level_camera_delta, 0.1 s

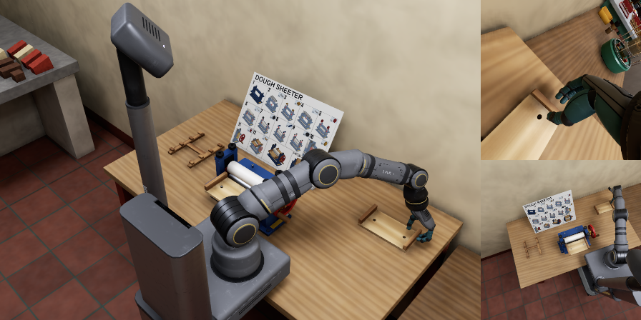R 508 1159 1034, -22 95 21, 68 30 -67, 29, tips 13 18 105, 18 60 105, 3 60 106. Base. Camera 2015, -2 64 77, 100 3 0

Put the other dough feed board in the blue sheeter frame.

R501502499500500500501t500500500i500500500m500500500 B500500500
